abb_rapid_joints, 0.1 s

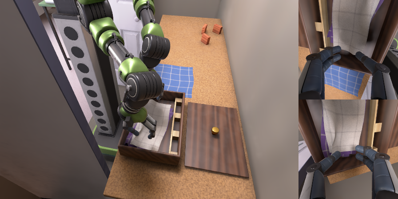R joints 48 -14 99 -18 -101 -50, 263 -433 902, 27 1 -96, 96 1 27, 36, tips 0 -27 145, 12 26 147, -12 26 147. L joints -68 21 58 23 -89 66, 262 -244 903, 27 0 -96, -96 -1 -27, 36, tips 0 27 145, 12 -26 146, -12 -26 147. Torso joints 833. Base. Camera 354 -759 1451, -14 66 -74, 98 20 0
T_ROB_R: MoveAbsJ [47.9,-13.9,99.3,-18.4,-101.5,-49.8], vmax, fine, tool0;
T_ROB_R: g_MoveTo 35.8;
T_ROB_R: Set_thumb [0.0,-27.2,145.4];
T_ROB_R: Set_index [11.5,25.7,146.9];
T_ROB_R: Set_middle [-11.5,25.8,146.7];
T_ROB_L: MoveAbsJ [-67.8,21.4,57.6,22.5,-88.5,65.8], vmax, fine, tool0;
T_ROB_L: g_MoveTo 35.7;
T_ROB_L: Set_thumb [0.0,27.1,145.5];
T_ROB_L: Set_index [11.5,-25.8,146.2];
T_ROB_L: Set_middle [-11.5,-25.7,146.7];
Set_torso [832.9];
Set_base [0.0,0.0,0.0];

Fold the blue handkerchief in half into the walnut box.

T_ROB_R: MoveAbsJ [48.0,-14.7,105.3,-14.5,-102.9,-50.5], vmax, fine, tool0;
T_ROB_R: g_MoveTo 35.9;
T_ROB_R: Set_thumb [0.0,-27.0,145.8];
T_ROB_R: Set_index [11.5,26.1,147.0];
T_ROB_R: Set_middle [-11.5,26.0,146.9];
T_ROB_L: MoveAbsJ [-67.9,19.9,65.4,17.4,-92.4,68.0], vmax, fine, tool0;
T_ROB_L: g_MoveTo 36.1;
T_ROB_L: Set_thumb [0.0,27.1,145.4];
T_ROB_L: Set_index [11.5,-26.1,146.3];
T_ROB_L: Set_middle [-11.5,-25.6,146.2];
